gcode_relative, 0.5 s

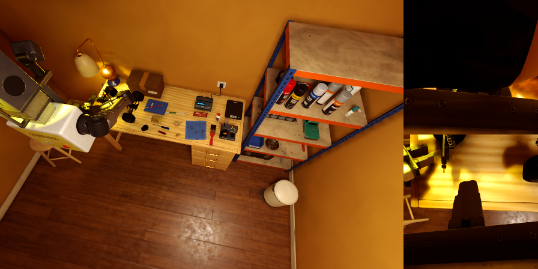R 322 71 985, 69 10 -71, 15 -99 0, 0. L 463 245 772, 49 -71 -50, 82 57 0, 26. Base. Camera -357 -882 2287, 44 5 -90, 18 -98 3

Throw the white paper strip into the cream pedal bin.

T1 G91 G1 X0.0 Y0.0 Z0.0 A0.0 B0.0 C0.0 S0.1
T2 G91 G1 X0.0 Y0.0 Z0.0 A0.0 B0.0 C0.0 S18.8
